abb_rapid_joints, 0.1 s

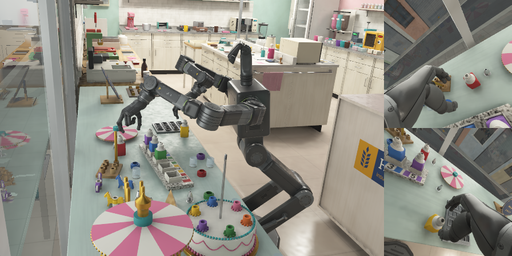R joints 120 17 -88 129 78 -97 111, 355 3 114, 0 1 -100, 100 -2 0, 57, tips 15 11 124, 24 83 125, 7 83 125, -10 40 66, -21 39 60. L joints 108 45 -84 85 65 -87 59, 619 286 147, -1 0 -100, -93 -36 1, 58, tips 14 -11 124, 24 -83 126, 6 -83 126, -10 -40 65, -22 -40 59. Torso joints 217. Base. Camera 508 1826 724, -10 -93 -35, -99 9 5
T_ROB_R: MoveAbsJ [119.6,17.3,-87.8,128.6,78.4,-96.9,111.4], vmax, fine, tool0;
T_ROB_R: g_MoveTo 57.2;
T_ROB_R: Set_thumb [15.0,10.8,124.2];
T_ROB_R: Set_index [23.6,82.6,125.2];
T_ROB_R: Set_middle [6.6,83.4,125.1];
T_ROB_R: Set_ring [-9.9,40.4,65.8];
T_ROB_R: Set_little [-21.4,39.4,59.8];
T_ROB_L: MoveAbsJ [108.2,44.9,-83.7,85.2,65.1,-86.8,59.0], vmax, fine, tool0;
T_ROB_L: g_MoveTo 57.6;
T_ROB_L: Set_thumb [14.5,-10.6,124.5];
T_ROB_L: Set_index [23.7,-82.8,125.6];
T_ROB_L: Set_middle [6.3,-83.5,125.6];
T_ROB_L: Set_ring [-10.1,-40.0,64.9];
T_ROB_L: Set_little [-21.9,-39.6,59.2];
Set_torso [217.2];
Set_base [0.0,0.0,0.0];

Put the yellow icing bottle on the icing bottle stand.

T_ROB_R: MoveAbsJ [119.5,17.2,-88.0,128.7,78.3,-96.9,111.5], vmax, fine, tool0;
T_ROB_R: g_MoveTo 57.1;
T_ROB_R: Set_thumb [15.1,11.1,124.2];
T_ROB_R: Set_index [23.5,82.0,125.3];
T_ROB_R: Set_middle [6.6,83.2,125.1];
T_ROB_R: Set_ring [-10.0,40.5,65.3];
T_ROB_R: Set_little [-21.0,39.4,59.5];
T_ROB_L: MoveAbsJ [107.7,41.9,-85.9,81.4,64.3,-84.4,59.8], vmax, fine, tool0;
T_ROB_L: Set_thumb [14.5,-10.4,124.5];
T_ROB_L: Set_index [23.7,-83.0,125.6];
T_ROB_L: Set_middle [6.2,-83.6,125.6];
T_ROB_L: Set_ring [-10.1,-40.0,66.1];
T_ROB_L: Set_little [-21.4,-39.2,59.5];
Set_torso [218.3];
Set_base [-0.1,0.0,0.0];
